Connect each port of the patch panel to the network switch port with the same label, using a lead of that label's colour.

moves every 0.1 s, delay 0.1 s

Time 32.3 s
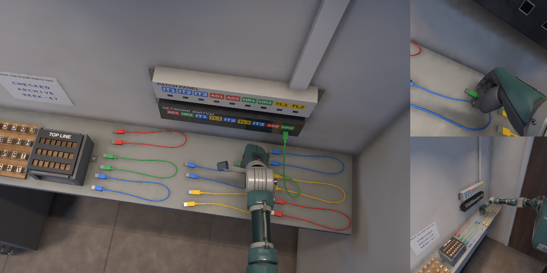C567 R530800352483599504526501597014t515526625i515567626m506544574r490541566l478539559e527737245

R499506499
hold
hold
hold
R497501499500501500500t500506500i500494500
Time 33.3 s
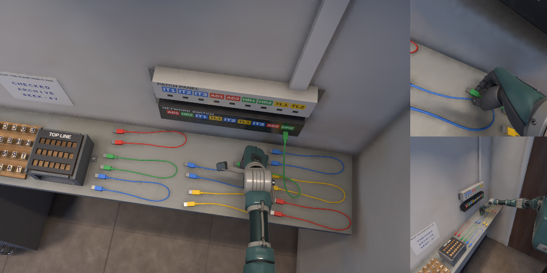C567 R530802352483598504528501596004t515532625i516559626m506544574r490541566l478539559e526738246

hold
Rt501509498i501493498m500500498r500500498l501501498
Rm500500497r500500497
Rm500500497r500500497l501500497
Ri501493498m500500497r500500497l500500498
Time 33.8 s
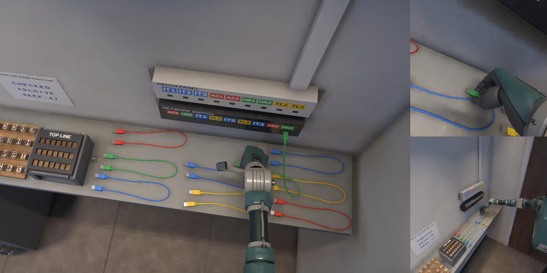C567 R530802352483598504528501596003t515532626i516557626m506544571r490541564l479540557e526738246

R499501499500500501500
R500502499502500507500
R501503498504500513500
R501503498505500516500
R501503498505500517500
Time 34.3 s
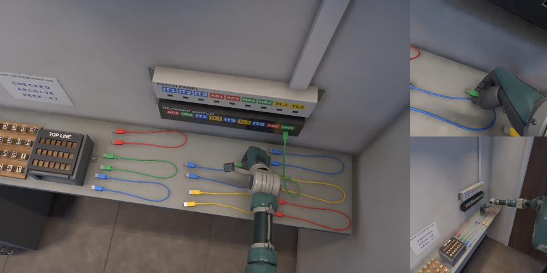C567 R530802352468594508528502596003t515532626i516557626m506544570r490540562l479540556e526739245

R501504498505500517500
R501504498506500517500
R500504498506500518500
R500505498505500518500
R500505498505500517500
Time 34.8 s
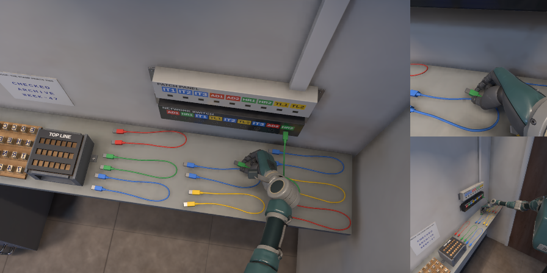C567 R531802352440578516528501596003t516532626i516557626m506544570r490540562l479540556e520743249

R498505498505500516500
R497504498503500510500
R495503498501500504500
hold
R496502497
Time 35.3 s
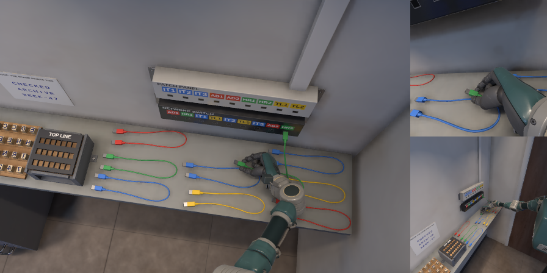C567 R531802352428567520528501596003t517533626i516557626m506544570r490540562l479540556e516742257

hold
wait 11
Rt499511497i501491497m500500499r500501499l500501499
R497501497t499515495i502487495m500500498r500501498l500501498
R496494492500502499500t500519494i503483494m500500497r500500497
R496486487499503499500m500500497r500500497l500501498
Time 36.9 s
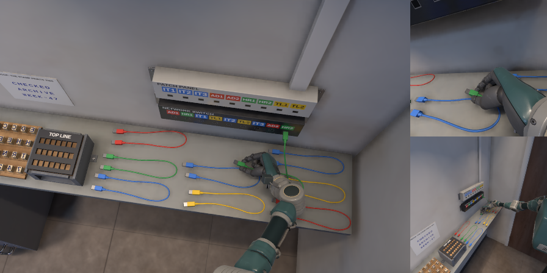C567 R531802352428567520528501596002t516534625i516557626m506544568r490541560l478541554e518744253

R496480483500504500500t501518494m500500497l500501498e522504459
R496475480500507500500m500500497r500501498l500501498
R494474473499509500500
R494471470498511500500m500501498r499501498l500500499
R495466474498513499500
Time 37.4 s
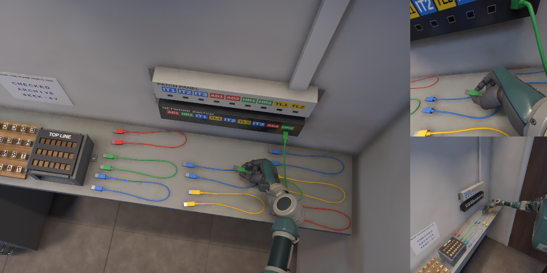C567 R530792341432568527540503592001t514534625i517558627m506544564r490542557l478542552e532740225

R495462480498515499500
R494462486498516500500
R495464492498516501500e513469484
R497463496498516501500e506484488
R498462496497518500500
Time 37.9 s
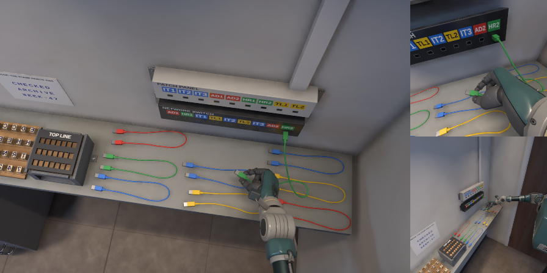C567 R529773334444571542564505577002t514535625i517558627m506545563r490542556l478542551e542722212

R499459497497519499500
R500458497498519499500
R500459498498519499500
R500460498497519499500
R499460498497519499500
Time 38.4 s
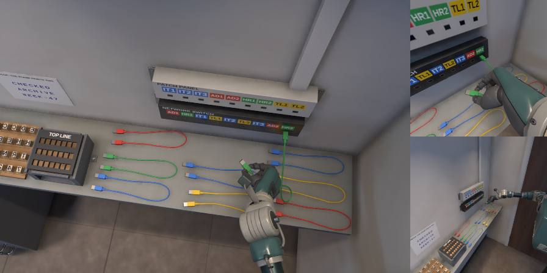C567 R530752333462574555586507550002t514535625i517558627m506545563r490542556l478542551e543720213

R499460498497518499500
R499460498497518499500
R499461499497518499500
R500463503497519499500e493501539
R500466510497519499500e490498546
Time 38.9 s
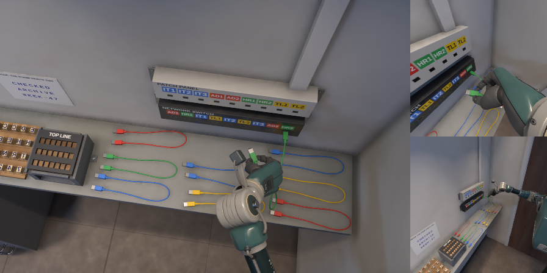C567 R532731333484578561598507517002t513535625i517558627m506545563r490542556l478542551e540723229

R501472520497517499500t504517494i502482493r500501500
R502483530498514499500
R503491536498511499500
R503497537498509499500
R501498528499506499500
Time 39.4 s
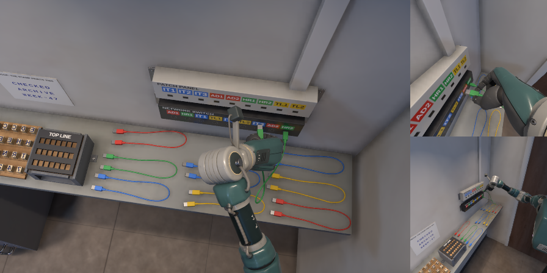C567 R534721347501580559599505490002t514534625i516557626m506545563r490543556l478542551e529722255

R500499513500503499500
hold
hold
hold
hold
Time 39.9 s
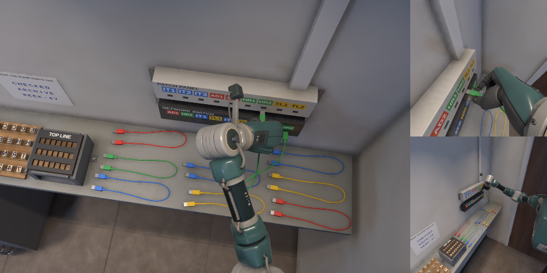C567 R535721353505581559599504486002t514534625i516557626m506545563r490543556l478542551e527721258

hold
hold
hold
hold
hold
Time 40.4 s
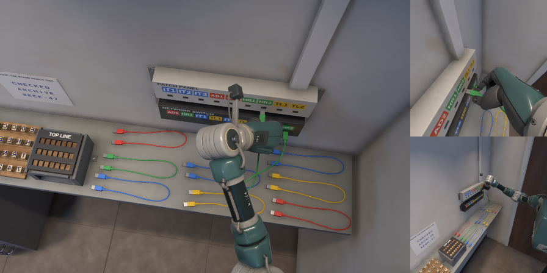C567 R535721353505581559599504486002t514534625i516557626m506545563r490543556l478542551e527721258

R498500499501501500500
R499502501502504498500
R499503503504506497500
R499502503
R499501503501502499500
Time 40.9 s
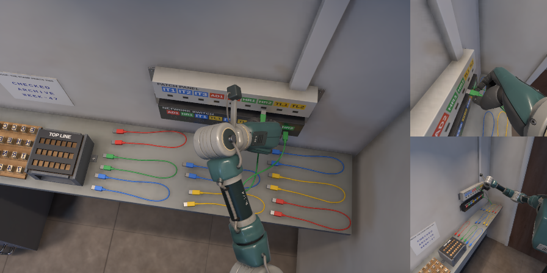C567 R535722354510578561598503481002t514534625i516557626m506545563r490543556l478542551e526723259

R499499502
R499499502
R499499502
R499499503
hold
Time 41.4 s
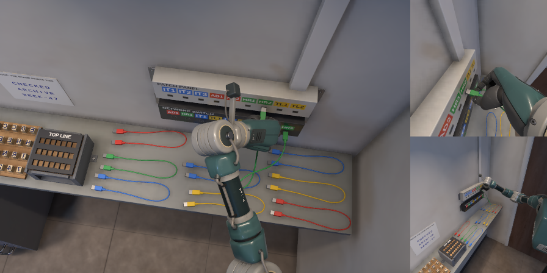C567 R535722356511578561598502480002t513534625i516557626m506545563r490543556l478542551e525722260

hold
hold
hold
hold
Rt506518495
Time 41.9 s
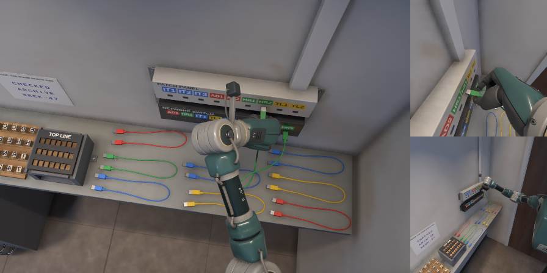C567 R535722356511578561598502480002t513534625i516557626m506545563r490543556l478542551e525722261

hold
R499500500
R498500497
R498500494
R499499495
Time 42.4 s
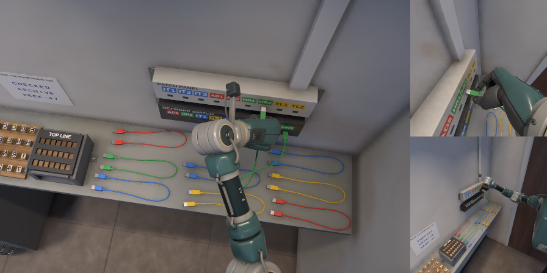C567 R535722356511578562598502480002t514534625i516557626m506545563r490543556l478542551e525723260

R500497498e503496498
R499497501
R499498502
R499501502
R499503501
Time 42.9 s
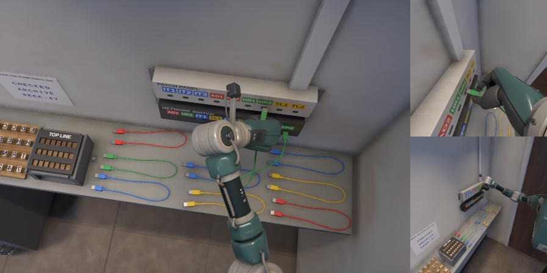C567 R536722355511578561598502480002t514534625i516557626m506545563r490543556l478542551e526722260

R499505501
R499505501
R499501501
R499497501
R499495501
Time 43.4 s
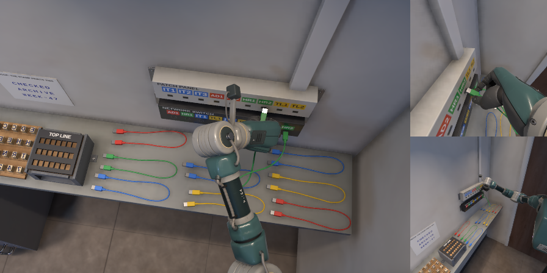C567 R536723355511578561598502480002t514534625i516557626m506545563r490543556l478542551e526722260

R499495502
R499498502
R498502503
hold
R499501504
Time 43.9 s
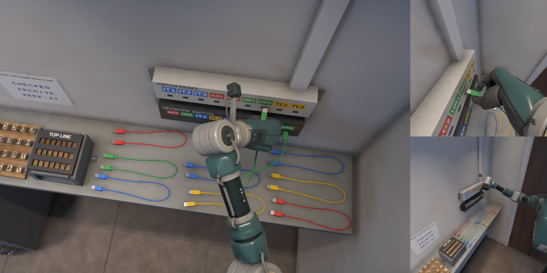C567 R536723356511578561598502479002t514534625i516557626m506545563r490543556l478542551e525722260

hold
hold
hold
hold
hold
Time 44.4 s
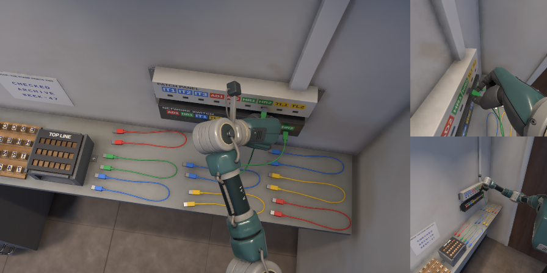C567 R536723357511578561598502480002t514534625i516557626m506545563r490543556l478542551e525722261

Rt503519494i503483494
hold
hold
hold
hold
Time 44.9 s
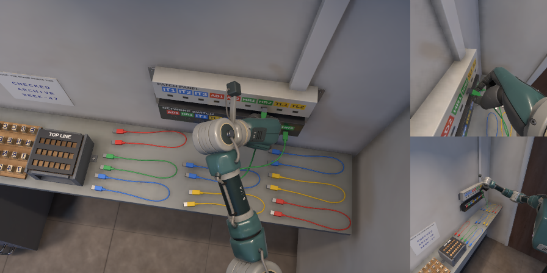C567 R536723357511578561598502480002t514535625i516558627m506545563r490543556l478542551e525722261

hold
R498500495
R498501492
R498501493
R498500496
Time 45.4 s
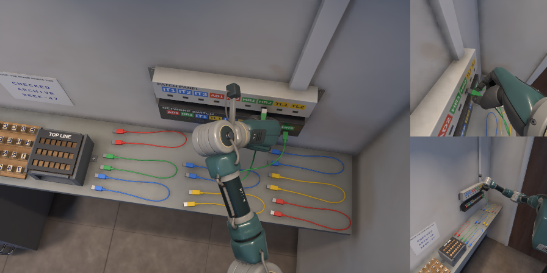C567 R536723355511578561598502480002t514535625i516558627m506545563r490543556l478542551e526723259

hold
hold
hold
hold
hold
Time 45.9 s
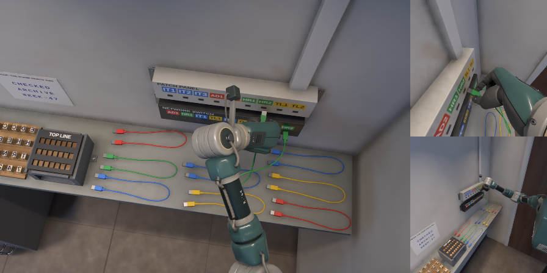C567 R536723355511578561598502480002t514535625i516558627m506545563r490543556l478542551e526723259

hold
hold
hold
hold
R499496501494499500500
